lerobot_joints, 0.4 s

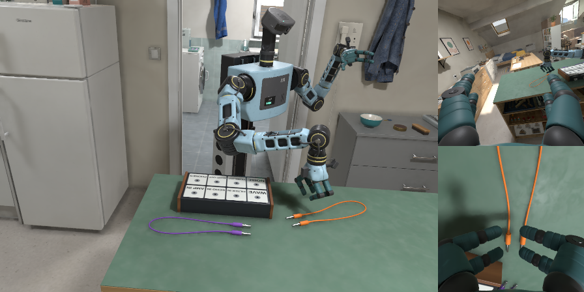R joints 52 45 -41 87 60 -103 46, 539 -308 930, 7 0 -100, 94 -34 7, 22, tips 19 -19 109, 19 19 109, -19 19 109, -19 -19 109. L joints -5 46 75 129 125 -85 59, 312 347 1291, 72 -69 -7, -68 -67 -29, 112, tips 19 66 131, 19 -66 131, -19 -66 131, -19 66 131. Torso joints 700. Base. Camera 976 -1209 1534, -64 65 -41, 70 72 5
{"right_j1.pos": 52.0, "right_j2.pos": 45.3, "right_j3.pos": -41.3, "right_j4.pos": 87.1, "right_j5.pos": 60.2, "right_j6.pos": -102.6, "right_j7.pos": 45.9, "right_grip.pos": 20, "right_thumb_x.pos": 18.6, "right_thumb_y.pos": -19.2, "right_thumb_z.pos": 109.4, "right_index_x.pos": 18.6, "right_index_y.pos": 19.3, "right_index_z.pos": 109.3, "right_middle_x.pos": -18.6, "right_middle_y.pos": 19.3, "right_middle_z.pos": 109.3, "right_ring_x.pos": -18.6, "right_ring_y.pos": -19.3, "right_ring_z.pos": 109.3, "left_j1.pos": -4.9, "left_j2.pos": 46.4, "left_j3.pos": 75.4, "left_j4.pos": 129.3, "left_j5.pos": 124.6, "left_j6.pos": -84.8, "left_j7.pos": 59.2, "left_grip.pos": 100, "left_thumb_x.pos": 18.6, "left_thumb_y.pos": 66.1, "left_thumb_z.pos": 131.0, "left_index_x.pos": 18.6, "left_index_y.pos": -66.2, "left_index_z.pos": 131.0, "left_middle_x.pos": -18.6, "left_middle_y.pos": -66.2, "left_middle_z.pos": 131.0, "left_ring_x.pos": -18.6, "left_ring_y.pos": 66.2, "left_ring_z.pos": 131.0, "t1.pos": 699.9, "forward.pos": 0.0, "left.pos": 0.0, "turn_left.pos": 0.0}

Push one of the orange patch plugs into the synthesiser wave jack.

{"right_j1.pos": 52.1, "right_j2.pos": 42.9, "right_j3.pos": -43.4, "right_j4.pos": 81.4, "right_j5.pos": 59.7, "right_j6.pos": -102.5, "right_j7.pos": 41.8, "right_grip.pos": 20, "right_thumb_x.pos": 18.6, "right_thumb_y.pos": -19.5, "right_thumb_z.pos": 109.7, "right_index_x.pos": 18.6, "right_index_y.pos": 19.2, "right_index_z.pos": 109.4, "right_middle_x.pos": -18.6, "right_middle_y.pos": 19.2, "right_middle_z.pos": 109.4, "right_ring_x.pos": -18.6, "right_ring_y.pos": -19.2, "right_ring_z.pos": 109.4, "left_j1.pos": -4.8, "left_j2.pos": 46.4, "left_j3.pos": 75.4, "left_j4.pos": 129.3, "left_j5.pos": 124.6, "left_j6.pos": -84.8, "left_j7.pos": 59.2, "left_grip.pos": 100, "left_thumb_x.pos": 18.6, "left_thumb_y.pos": 66.1, "left_thumb_z.pos": 131.0, "left_index_x.pos": 18.6, "left_index_y.pos": -66.2, "left_index_z.pos": 131.0, "left_middle_x.pos": -18.6, "left_middle_y.pos": -66.2, "left_middle_z.pos": 131.0, "left_ring_x.pos": -18.6, "left_ring_y.pos": 66.2, "left_ring_z.pos": 131.0, "t1.pos": 699.9, "forward.pos": 0.0, "left.pos": 0.0, "turn_left.pos": 0.0}
